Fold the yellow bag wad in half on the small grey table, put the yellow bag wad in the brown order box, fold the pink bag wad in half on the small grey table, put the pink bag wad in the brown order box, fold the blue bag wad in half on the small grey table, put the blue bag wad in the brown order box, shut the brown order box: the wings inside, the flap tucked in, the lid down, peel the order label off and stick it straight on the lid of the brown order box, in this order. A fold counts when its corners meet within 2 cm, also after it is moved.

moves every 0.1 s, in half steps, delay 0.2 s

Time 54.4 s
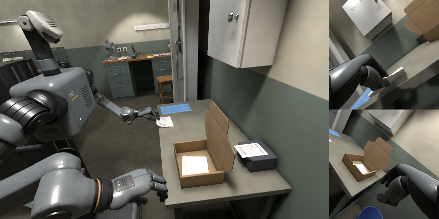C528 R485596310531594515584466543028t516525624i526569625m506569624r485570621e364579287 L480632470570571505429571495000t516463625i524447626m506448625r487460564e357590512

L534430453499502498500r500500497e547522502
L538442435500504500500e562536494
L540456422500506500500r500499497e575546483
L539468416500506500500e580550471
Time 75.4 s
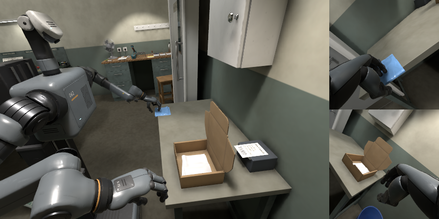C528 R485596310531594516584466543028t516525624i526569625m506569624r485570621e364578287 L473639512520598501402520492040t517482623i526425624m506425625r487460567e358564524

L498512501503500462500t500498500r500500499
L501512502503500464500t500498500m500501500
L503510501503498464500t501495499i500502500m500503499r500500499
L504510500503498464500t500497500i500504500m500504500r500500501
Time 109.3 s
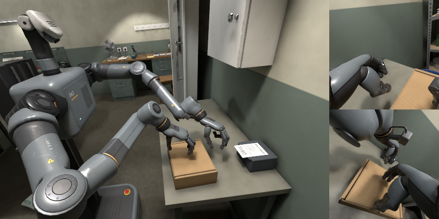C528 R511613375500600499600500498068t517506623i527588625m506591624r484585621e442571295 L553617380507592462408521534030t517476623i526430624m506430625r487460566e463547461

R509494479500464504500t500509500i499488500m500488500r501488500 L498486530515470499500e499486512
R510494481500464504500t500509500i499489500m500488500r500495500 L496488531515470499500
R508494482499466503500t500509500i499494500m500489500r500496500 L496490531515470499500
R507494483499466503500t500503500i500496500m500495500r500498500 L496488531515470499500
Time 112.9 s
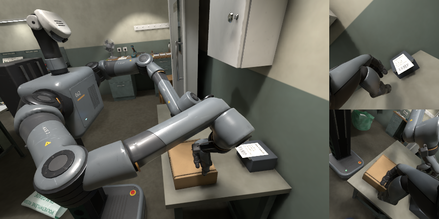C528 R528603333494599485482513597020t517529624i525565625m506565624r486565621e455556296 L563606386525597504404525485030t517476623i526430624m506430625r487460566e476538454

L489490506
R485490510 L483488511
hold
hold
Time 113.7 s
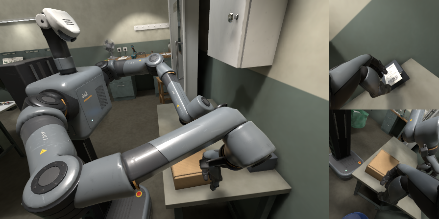C528 R531603323493599486488513598020t517529624i525565625m506565624r486565621e456556290 L569606373525597502403525492030t517476623i526430624m506430625r487460566e491538446

hold
hold
L505514502502500490500t500499500m500501500
L511528503501500481500t500495499i500502500m500503499r500500499
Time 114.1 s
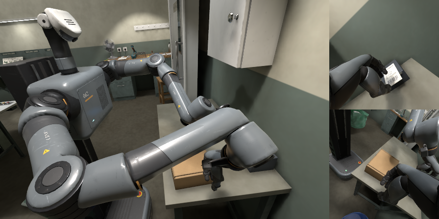C528 R531603323493599486488513598020t517529624i525565625m506565624r486565621e456556290 L569606373525597502403525492030t517476623i526430624m506430625r487460566e491538446

L509536504502500474500t500499500i500501500m500501500r500500501
L507534505502500470500t500495499i500502499m500502499r500500499
L507540505502500470500t500502501i500499500m500499500r500500501
L511542503501500472500i500499500
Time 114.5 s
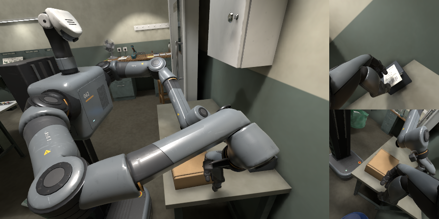C528 R532603323492599486488513598020t517529624i525565625m506565624r486565621e456556290 L572612374539592504408539492026t517474623i526431624m506432624r487460566e491542445

L515542503501500481500i500499501e494538480
L520538503e492528481
L522526502
L522514502t500496500i500503500m500502501
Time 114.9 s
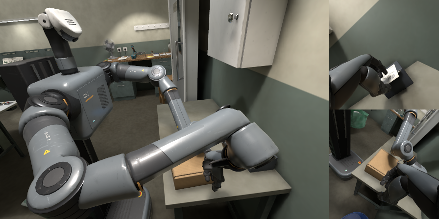C528 R532603323492599486488513598020t517529624i525565625m506565624r486565621e456556290 L576621375554584505416554493028t517475624i526431625m506431624r487460567e490551442

Lt500494500i499506500m500504501
Lm500505500
Lt500495500i499506500m500506500
L497498499t500495500i499506500m500501500
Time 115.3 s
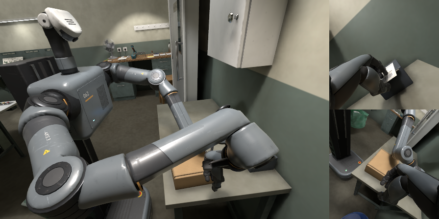C528 R532603323493599486488513598020t517529624i525565625m506565624r486565621e456556290 L579624375554584505416554493024t517473624i525433625m506433625r487460567e489556439

Lt500495500i499506500
L497500499t500495500i500502500m500499499
Lt500494499i500501499
L498500501t501496499i500505499m500503499r500500499
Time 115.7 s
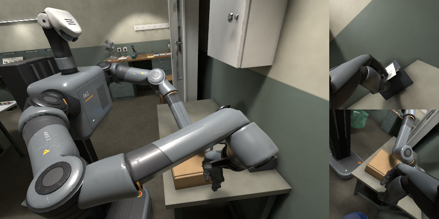C528 R532603323493599486488513598020t517529624i525565625m506565624r486565621e456556290 L579623375554584505416554493015t516468624i525439626m506435625r487460567e489555440

L498498501t501493498i499508498m500505499r500500497
Lt501495498
Li499508497m500503499r500500497
Lr500500497
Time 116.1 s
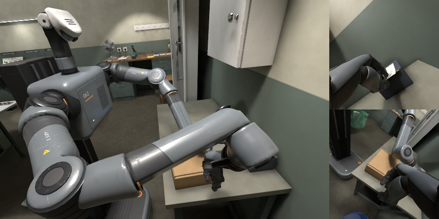C528 R532603323492599486488513598020t517529624i525565625m506565624r486565621e456556290 L578623375554584505416555493009t517464623i525440626m506438624r487460565e489555440

Lr500500497
Lr500500497
Li500506499r500500497
Lm500502500
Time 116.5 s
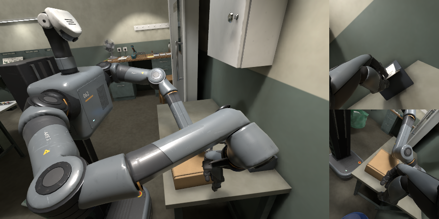C528 R532603323493599486488513598020t517529624i525565625m506565624r486565621e456556290 L578622375555584505417555493007t517463623i525441625m506439624r487460562e489555440

Lr500499498
hold
Lr500499499
Lr500499499
Lt500497499
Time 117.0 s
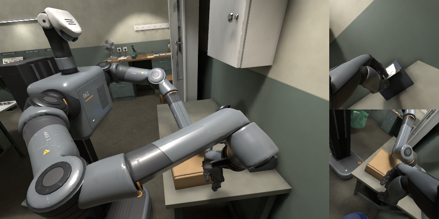C528 R532603323493599486488513598020t517529624i525565625m506565624r486565621e456556290 L578622375555584505417555493007t517463623i525441625m506439624r487458558e489555440

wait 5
Lm500502499
hold
hold
L497500499501502497500
L497498499501502493500
L497494499500500491500t500498500m500500501
L497494499501500493500m500499500
L497496499500500496500t500498500i500505498m500499500
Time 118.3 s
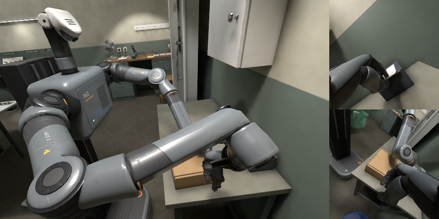C528 R532603323492599486488513598020t517529624i525565625m506565624r486565621e456556290 L578622375557582505418557494005t517463622i524442625m506441623r487458558e489555440

Lm500501499
Lt500497499m500501500
hold
hold
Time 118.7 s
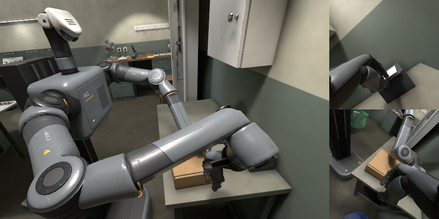C528 R532603323492599486488513598020t517529624i525565625m506565624r486565621e456556290 L578621375560580505421560493003t516462623i524444624m506440623r487458558e489555440

L500498500t500494498i500506498m500502499
L501496502t501489496i499508497m500505498
L503496501t501488496i499509497
Li499510496
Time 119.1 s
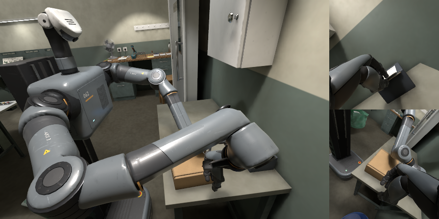C528 R532603323492599486488513598020t517529624i525565625m506565624r486565621e456556290 L578621375560580504420560493002t516461622i524444624m506441623r487458558e489555440

Lm500503499r500499499
L500500500i499511496m500504499
Lt501490496
hold
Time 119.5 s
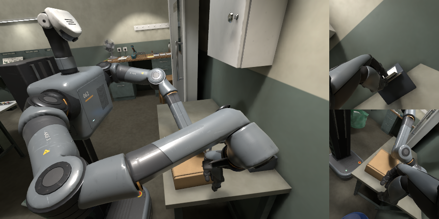C528 R532603323493599486488513598020t517529624i525565625m506565624r486565621e456556290 L579620375560580504421560493000t516459622i524445624m506444622r487458558e489555440

L501498502502500499500t502489496
L507482501501500497500m500503498
L517464502502500495500
L522450502501500493500e503474501
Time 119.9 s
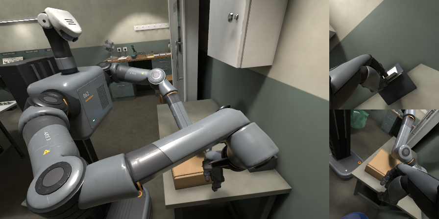C528 R532603323492599486488513598020t517529624i525565625m506565624r486565621e456556290 L579620375561579505421561494000t516459622i524446624m506445622r486457557e489555440

L522448502500500491500e503476501
L520448503502500490500e504476498
L517444502502500490500m500505498
L501438502500500491500
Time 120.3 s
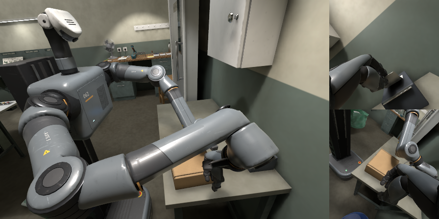C528 R532603323492599486488513598020t517529624i525565625m506565624r486565621e456556290 L584609375565576505425565494000t516458622i524447624m506444622r486457557e490551440

L478434498500500491500
L443456494e502454521
L411482491501500497500e501464520
L397498489e500476518
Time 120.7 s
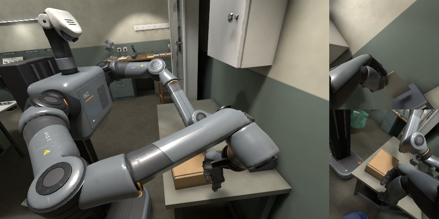C528 R532603323492599486488513598020t517529624i525565625m506565624r486565621e456556290 L583597375570572506429570494000t516458622i524447624m506445622r486457557e491544443

L396504488e500486513
L394508489500500500500e500494504
L394510489e500498500
L394508489e499500489
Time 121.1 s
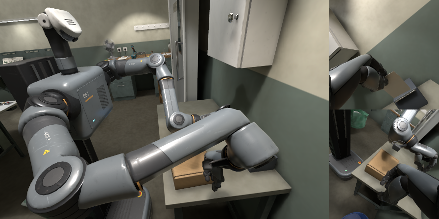C528 R532603323492599486488513598020t517529624i525565625m506565624r486565621e456556290 L559595373571571505430571494000t516458622i524447624m506445622r486457557e491537447

L392508490e499504485
L392508490t502491497m500506497e499506480
L397510489501500502500
L417508490
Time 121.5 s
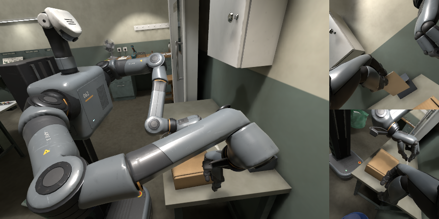C528 R532603323492599486488513598020t517529624i525565625m506565624r486565621e456556290 L536597371571570505430571494000t516458622i524447624m506445622r486457557e491537446

L443506494
L469504496
hold
hold
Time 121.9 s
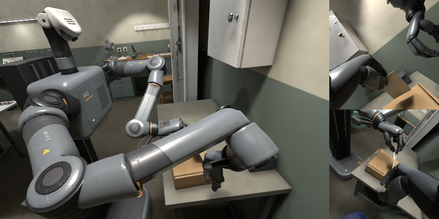C528 R532603323492599486488513598020t517529624i525565625m506565624r486565621e456556290 L520598369571571505430571495000t516459622i524447624m506445622r486457557e490540442

hold
R498504522 L504516498500494500500t503483493i499512495m500509494
R495508546 L507534496500488500500t503481492i499513495m500510494e498526474
R493512567 L504540498500488500500e495530473
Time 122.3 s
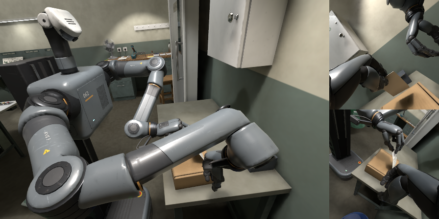C528 R532603324493599486489513598020t517529624i525565625m506565624r486565621e456556290 L520598369571571506430571494000t516459622i524447624m506445622r486457557e490541442

R491514582 L495540498500492500500t503481492i499513494e494528476
R490514592500498500500 L486538499t503480492e494528480
R489514594 L478536498i499513494
R489516594 L478538498
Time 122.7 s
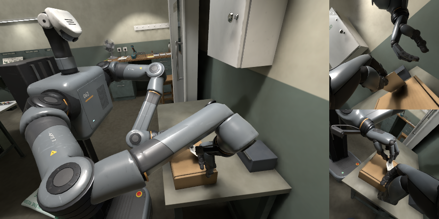C528 R530606339492599486488513598020t517529624i525565625m506565624r486565621e457558291 L520607368570571511430571489000t516458622i524448624m506446622r486457557e489547436

R491516589499500498500 L478536498
R490524575 L480534497
R494532560 L482528496
R496542534 L490516498
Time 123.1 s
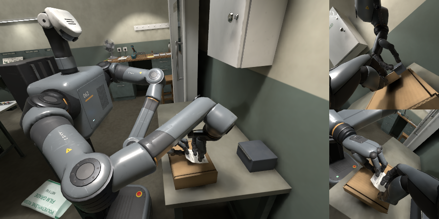C528 R528610359493599485488514598020t517529624i525565625m506565624r486565621e462562297 L515615368570571511430571489000t516458622i524447624m506446622r486457557e488553434

R498544510 L496506500
R499538498 Lt504481492i499514494m500511494
R499528498 Lt503485494i499510495m500508495
R500514500 Lt501495499i500504499m500503499
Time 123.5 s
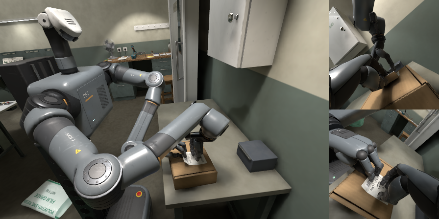C528 R528619366493599485488514598020t517529624i525565625m506565624r486565621e464567301 L513619367570571511430571489000t516458622i524447624m506446622r486457557e487557432

Lt500501500i500499500m500499500
Lt500501500i500499500m500498500
Ri500503501 Lt500502500i500498500m500498500
Rm500501501 Lt500501499i500497500m500497500
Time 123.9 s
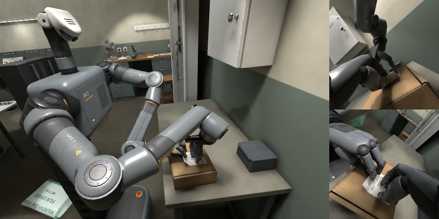C528 R527621366493599485488514598019t517529624i525563624m506564624r486565621e463568301 L513619367570571511430571489000t516460623i524446625m506445622r486457557e487557432

Lt500504499i501493500m500495501r500501501
Ri500503501 Lt501505500m500495502r500501505
Rm500502502 Lt501505500i500495500r500503507
Ri500504500 Lt502504500r500502507
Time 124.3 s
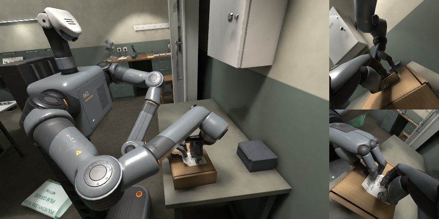C528 R527621366493599485487514598019t517529624i525564625m506564624r486565621e463568301 L513619367570571511430571489007t516465623i525442624m506441622r487458557e487557432

Lt502503500m500499501r500501505
Li500499500r500500503
Rm500503501 Le500488491
Rm500504502e502494499 L491498496t501499500r500500501e499474478
